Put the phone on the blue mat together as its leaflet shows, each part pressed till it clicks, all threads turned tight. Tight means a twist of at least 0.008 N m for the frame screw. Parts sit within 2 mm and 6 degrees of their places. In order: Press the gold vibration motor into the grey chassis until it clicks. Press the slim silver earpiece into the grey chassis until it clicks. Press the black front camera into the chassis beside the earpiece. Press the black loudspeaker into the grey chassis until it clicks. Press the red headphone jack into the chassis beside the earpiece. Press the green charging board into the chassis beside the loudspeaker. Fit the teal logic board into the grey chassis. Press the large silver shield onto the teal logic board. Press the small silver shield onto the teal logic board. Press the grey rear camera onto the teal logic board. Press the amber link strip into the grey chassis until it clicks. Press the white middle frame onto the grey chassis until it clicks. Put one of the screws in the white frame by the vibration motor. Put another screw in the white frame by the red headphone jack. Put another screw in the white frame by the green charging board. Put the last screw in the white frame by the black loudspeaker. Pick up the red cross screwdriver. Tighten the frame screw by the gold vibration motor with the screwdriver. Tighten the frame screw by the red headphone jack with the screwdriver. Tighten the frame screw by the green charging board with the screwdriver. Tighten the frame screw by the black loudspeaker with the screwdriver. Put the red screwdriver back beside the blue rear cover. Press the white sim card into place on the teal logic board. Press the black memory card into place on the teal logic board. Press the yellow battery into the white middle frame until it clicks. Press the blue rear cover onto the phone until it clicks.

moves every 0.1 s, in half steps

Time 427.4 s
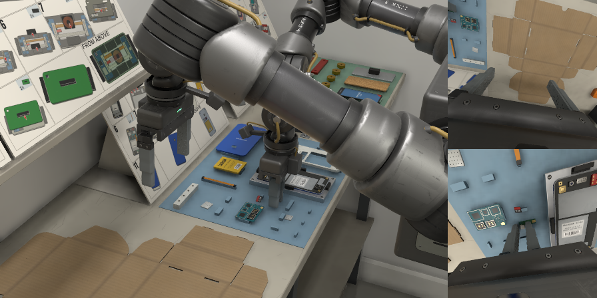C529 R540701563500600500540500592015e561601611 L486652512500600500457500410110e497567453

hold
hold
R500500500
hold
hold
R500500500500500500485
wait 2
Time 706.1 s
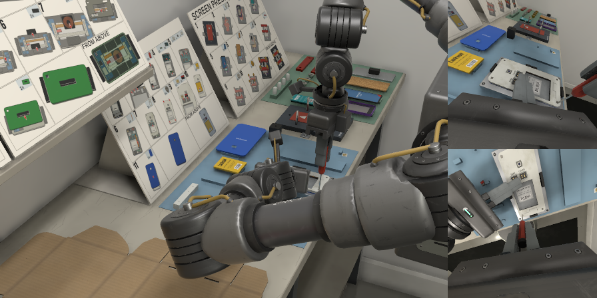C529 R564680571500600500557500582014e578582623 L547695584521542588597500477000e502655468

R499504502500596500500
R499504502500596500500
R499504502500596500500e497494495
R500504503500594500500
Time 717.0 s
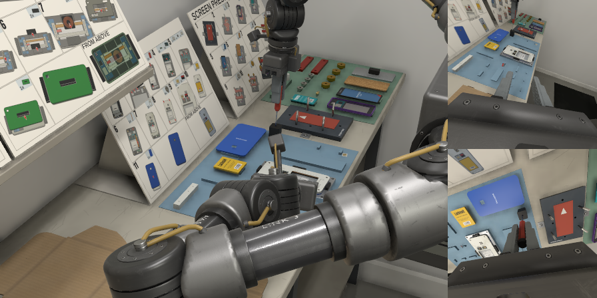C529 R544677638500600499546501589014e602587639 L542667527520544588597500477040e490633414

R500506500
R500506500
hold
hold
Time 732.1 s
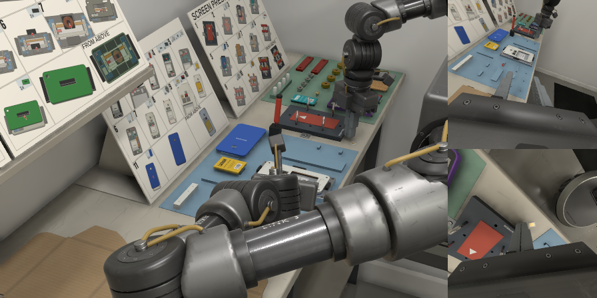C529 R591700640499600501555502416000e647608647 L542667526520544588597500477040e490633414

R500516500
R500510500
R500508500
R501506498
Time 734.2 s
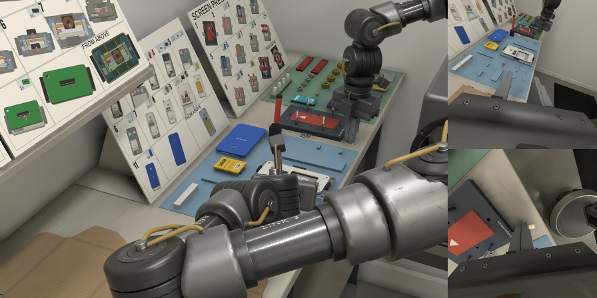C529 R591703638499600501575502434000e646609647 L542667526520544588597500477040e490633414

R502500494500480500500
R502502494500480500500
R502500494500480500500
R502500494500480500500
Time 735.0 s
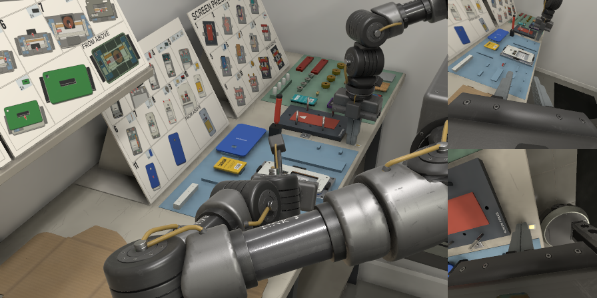C529 R592703636499600501591502458000e647609647 L542667526520544588597500477040e490633414

R504500498500494500500
R505502497
hold
R504500498
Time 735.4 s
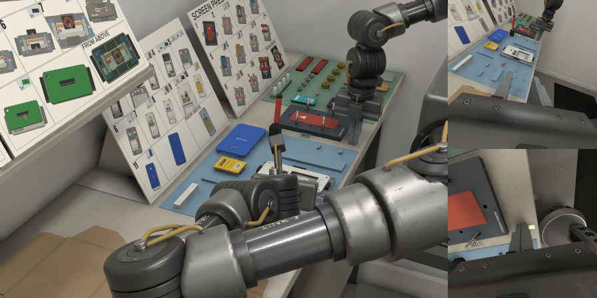C529 R593703635499600501592502460000e648609647 L542667526520544588597500477040e490633414

R504500498
hold
hold
hold
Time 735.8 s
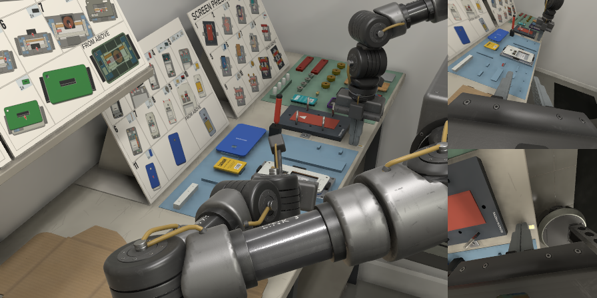C529 R593703635499600501592502460000e648609647 L542667526520544588597500477040e490633414

R501500498
R504500498
hold
R503500500
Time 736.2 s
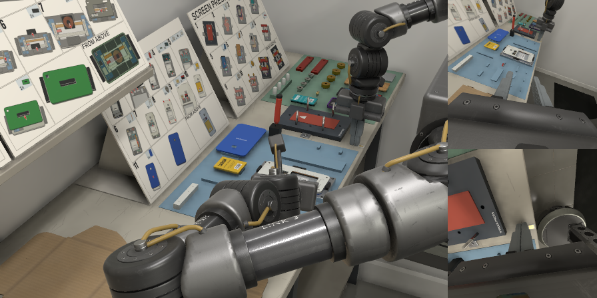C529 R594703635499600501592501460000e649609647 L542667526520544588597500477040e490633414

R504502498
hold
R504500498
hold
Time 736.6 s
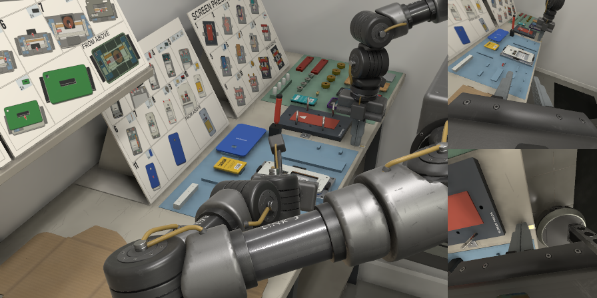C529 R595703634499600501592501460000e649609647 L542667526520544588597500477040e490633414

R503500500
R504500498
hold
R504500498
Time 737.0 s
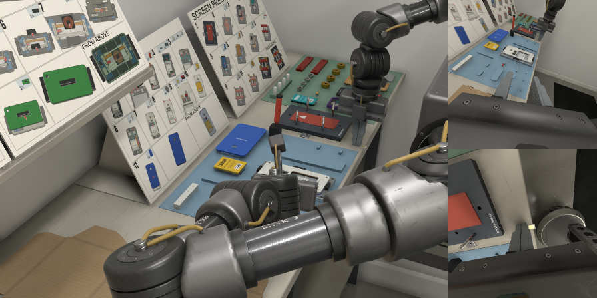C529 R595703634499600501592502460000e650610647 L542667526520544588597500477040e490633414

hold
hold
hold
hold
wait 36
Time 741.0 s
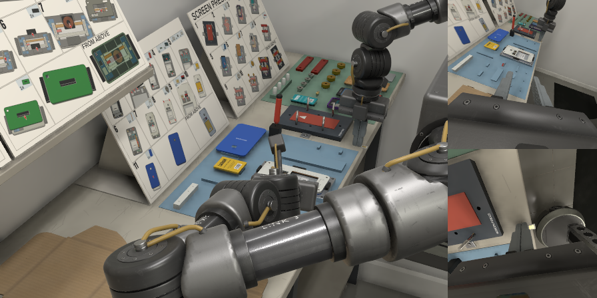C529 R596703634499600501592501460000e650610647 L542667526520544588597500477040e490633414

R497500500
hold
R496500502
R497498500
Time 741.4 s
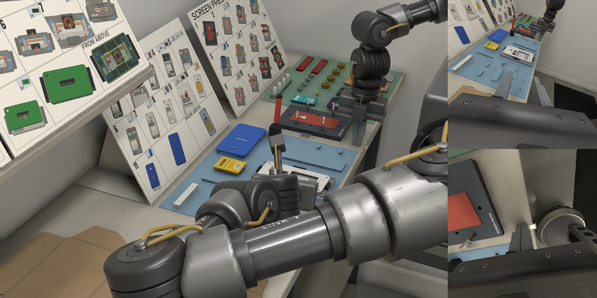C529 R595703634499600501592501460000e650610647 L542667526520544588597500477040e490633414

R497492500500500500517
R500482500502496501500
R500474500503488500500
R503480497507462498500
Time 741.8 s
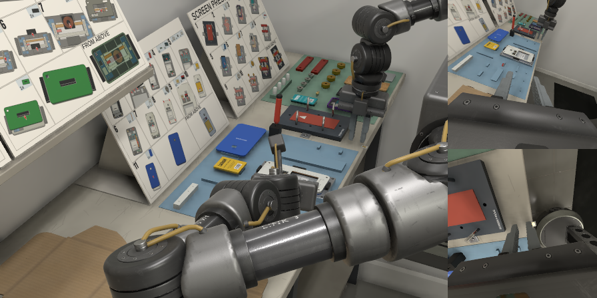C529 R595699634499600502594502466017e650609647 L542667526520544588597500477040e490633414

R507494495514434496500
R509502495520418498500e496494499
R511502493521412499500e508496499
R511498493520410504500
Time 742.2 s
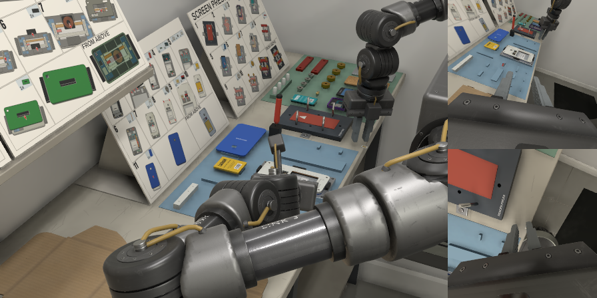C529 R597699633495599514597501525017e650608647 L542667526520544588597500477040e490633414

R514500493519410505500
R512502495518410510500
R511502493515412513500
R509500495513422513500
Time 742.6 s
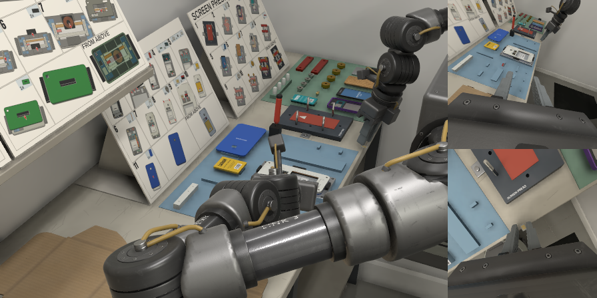C529 R599699632478596517563501577017e665612643 L542667526520544588597500477040e490633414

R508500496511436512500
R504504498506458508500
R501510498503478505500
R500508500500492503500
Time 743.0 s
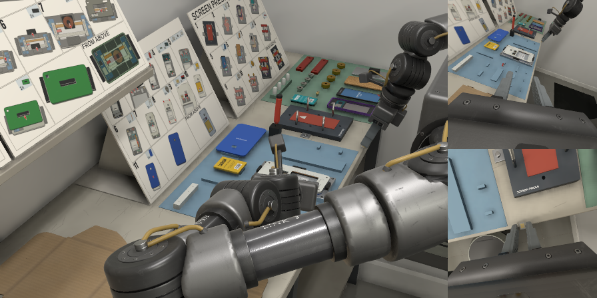C529 R600700631469594514541500591017e677615638 L542667526520544588597500477040e490633414

R500504500
hold
hold
hold
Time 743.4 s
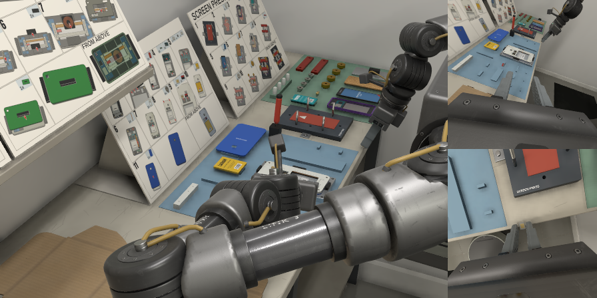C529 R600701631469594514541500591017e678615638 L542667526520544588597500477040e490633414

hold
hold
hold
hold
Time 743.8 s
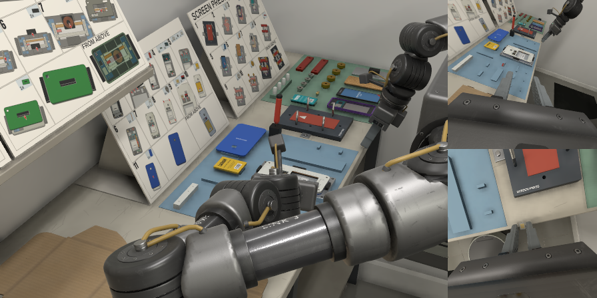C529 R600701632469594514541500591017e678615638 L542667526520544588597500477040e490633414

hold
hold
hold
hold
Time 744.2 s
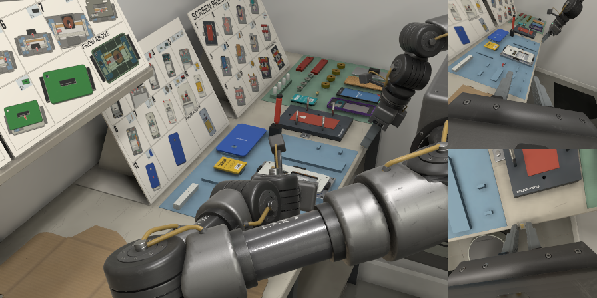C529 R600701632469594514541500591017e678615638 L542667526520544588597500477040e490633414

hold
hold
hold
hold
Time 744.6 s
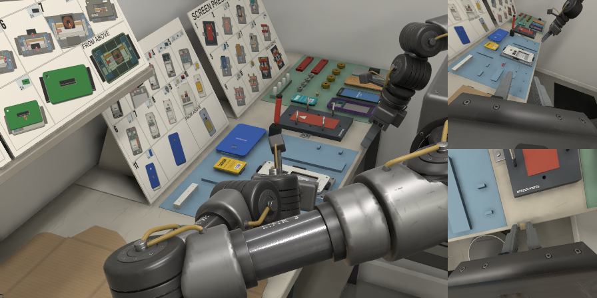C529 R600701632469594514541500591017e678615638 L542667526520544588597500477040e490633414

R500502500
R498506499500502500500
R497506500
R497506500
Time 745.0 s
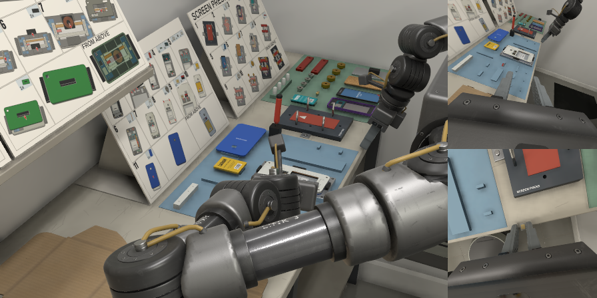C529 R599702632469594514542500591017e677615638 L542667526520544588597500477040e490633414

hold
R500504500
hold
R500502500
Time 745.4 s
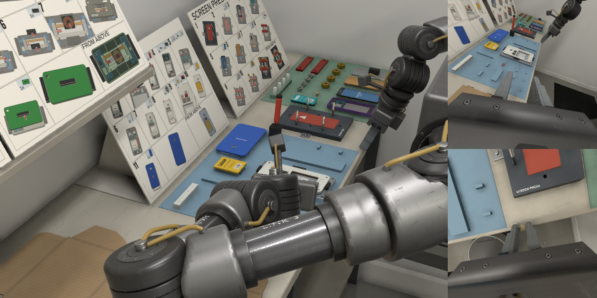C529 R599702632469594514542500591017e677615639 L542667526520544588597500477040e490633414

hold
hold
R500500500
hold
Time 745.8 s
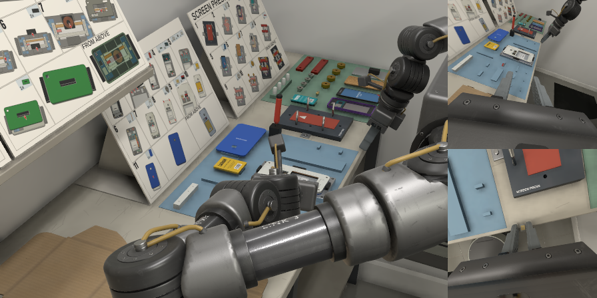C529 R599702632469594514542500591017e677615639 L542667526520544588597500477040e490633414

hold
hold
hold
hold
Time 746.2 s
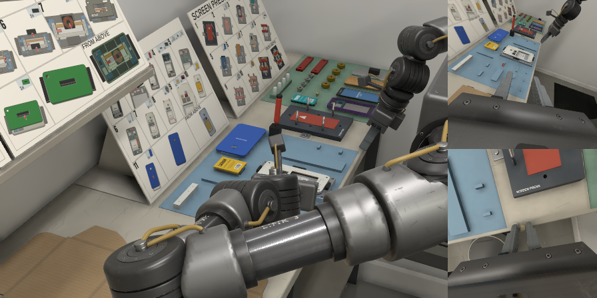C529 R599702632469594514542500591017e677615639 L542667526520544588597500477040e490633414

hold
hold
hold
hold
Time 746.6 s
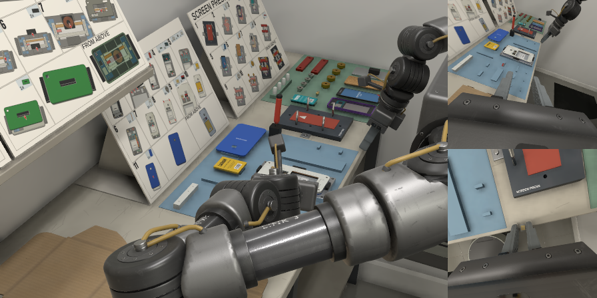C529 R599702632469594514542500591017e677615639 L542667526520544588597500477040e490633414

hold
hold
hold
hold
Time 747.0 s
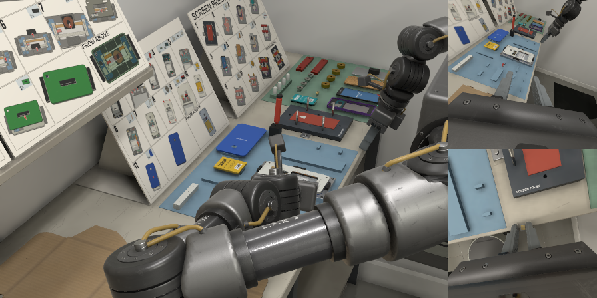C529 R599702632469594514542500591017e677615639 L542667526520544588597500477040e490633414

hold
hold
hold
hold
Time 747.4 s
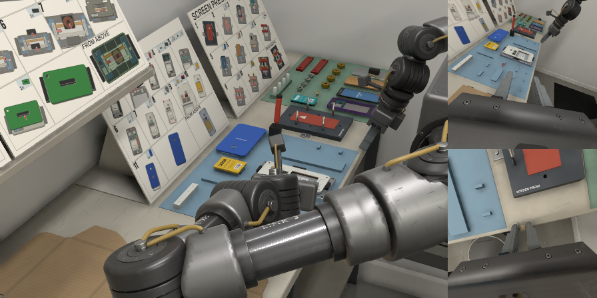C529 R599702632469594514542500591017e677615639 L542667526520544588597500477040e490633414

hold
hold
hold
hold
